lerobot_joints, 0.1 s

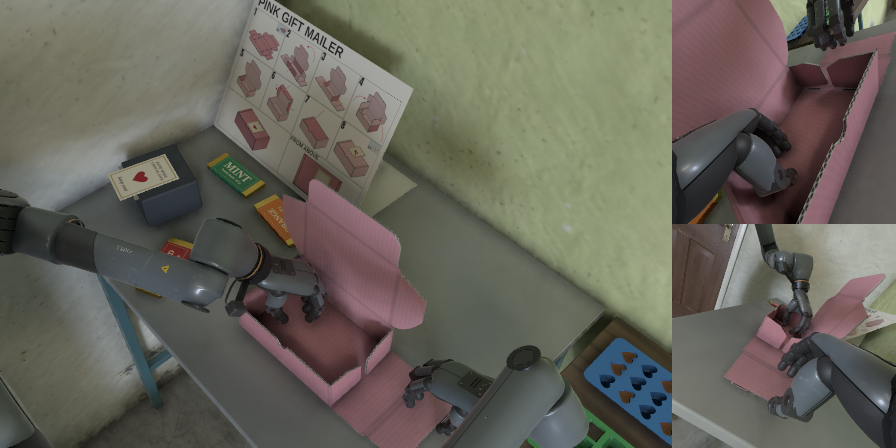R joints 36 36 -16 62 94 -95 -80, 567 -240 34, -14 25 -96, -2 97 26, 41, tips 16 18 124, 26 76 125, 6 76 124, -15 76 121. L joints 30 38 -57 107 23 -60 42, 541 36 18, -1 0 -100, -89 46 1, 26, tips 16 -25 123, 25 -67 124, 6 -67 124, -15 -70 121. Torso joints 669. Base. Camera 138 -507 1024, 44 49 -75, 74 -67 0
{"right_j1.pos": 35.8, "right_j2.pos": 35.9, "right_j3.pos": -15.6, "right_j4.pos": 62.2, "right_j5.pos": 94.0, "right_j6.pos": -94.6, "right_j7.pos": -80.1, "right_grip.pos": 43, "right_thumb_x.pos": 16.4, "right_thumb_y.pos": 18.0, "right_thumb_z.pos": 123.9, "right_index_x.pos": 26.2, "right_index_y.pos": 75.8, "right_index_z.pos": 124.7, "right_middle_x.pos": 5.6, "right_middle_y.pos": 75.6, "right_middle_z.pos": 124.3, "right_ring_x.pos": -15.2, "right_ring_y.pos": 75.8, "right_ring_z.pos": 121.0, "left_j1.pos": 30.4, "left_j2.pos": 38.0, "left_j3.pos": -57.3, "left_j4.pos": 106.6, "left_j5.pos": 22.6, "left_j6.pos": -60.1, "left_j7.pos": 42.0, "left_grip.pos": 27, "left_thumb_x.pos": 16.4, "left_thumb_y.pos": -25.2, "left_thumb_z.pos": 122.7, "left_index_x.pos": 25.4, "left_index_y.pos": -67.3, "left_index_z.pos": 123.6, "left_middle_x.pos": 5.6, "left_middle_y.pos": -67.2, "left_middle_z.pos": 123.7, "left_ring_x.pos": -14.6, "left_ring_y.pos": -69.8, "left_ring_z.pos": 121.1, "t1.pos": 668.6, "forward.pos": 0.0, "left.pos": 0.0, "turn_left.pos": 0.0}

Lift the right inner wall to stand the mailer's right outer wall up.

{"right_j1.pos": 36.4, "right_j2.pos": 35.6, "right_j3.pos": -15.9, "right_j4.pos": 60.9, "right_j5.pos": 93.8, "right_j6.pos": -94.6, "right_j7.pos": -80.6, "right_grip.pos": 43, "right_thumb_x.pos": 16.5, "right_thumb_y.pos": 17.7, "right_thumb_z.pos": 123.9, "right_index_x.pos": 26.2, "right_index_y.pos": 75.9, "right_index_z.pos": 124.6, "right_middle_x.pos": 5.6, "right_middle_y.pos": 75.0, "right_middle_z.pos": 124.4, "right_ring_x.pos": -15.0, "right_ring_y.pos": 75.2, "right_ring_z.pos": 121.0, "left_j1.pos": 30.1, "left_j2.pos": 37.4, "left_j3.pos": -58.3, "left_j4.pos": 104.8, "left_j5.pos": 22.5, "left_j6.pos": -59.6, "left_j7.pos": 41.7, "left_grip.pos": 11, "left_thumb_x.pos": 17.2, "left_thumb_y.pos": -30.1, "left_thumb_z.pos": 122.0, "left_index_x.pos": 25.4, "left_index_y.pos": -65.8, "left_index_z.pos": 124.0, "left_middle_x.pos": 5.6, "left_middle_y.pos": -67.7, "left_middle_z.pos": 124.2, "left_ring_x.pos": -15.0, "left_ring_y.pos": -69.7, "left_ring_z.pos": 121.1, "t1.pos": 667.7, "forward.pos": -0.1, "left.pos": 0.0, "turn_left.pos": 0.0}
